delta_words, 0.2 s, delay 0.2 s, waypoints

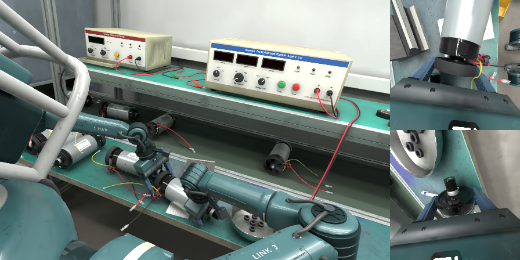R 93 540 574, 27 87 41, -54 49 -68, 81. L -64 545 694, 42 91 -1, -59 26 -77, 85. Camera 579, 4 42 90, 100 -10 0

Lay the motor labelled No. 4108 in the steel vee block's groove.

R down 6 away 2 tipaway 0 open 14 L right 1 down 8 near 3 cw 1 open 14
